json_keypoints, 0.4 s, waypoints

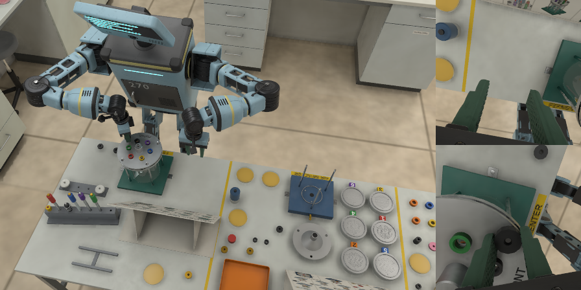R 297 -63 212, 0 1 -100, -88 -48 0, 28. L 388 283 314, 1 0 -100, 0 -100 0, 45. Base. Camera 1203 547 1539, -58 -12 -81, -21 98 0
{"right": {"points": [297.0, -64.0, 332.3, 317.8, -51.5, 212.3, 275.3, -74.4, 212.3]}, "left": {"points": [387.8, 283.2, 433.8, 388.6, 250.6, 313.8, 388.3, 315.4, 313.8]}, "base": [0.0, 0.0, 0.000]}

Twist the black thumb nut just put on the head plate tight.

{"right": {"points": [298.0, -64.3, 337.8, 314.2, -37.0, 218.0, 280.7, -89.4, 217.6]}, "left": {"points": [388.1, 283.1, 433.9, 388.9, 250.5, 314.0, 388.6, 315.3, 313.9]}, "base": [0.0, 0.1, 0.000]}
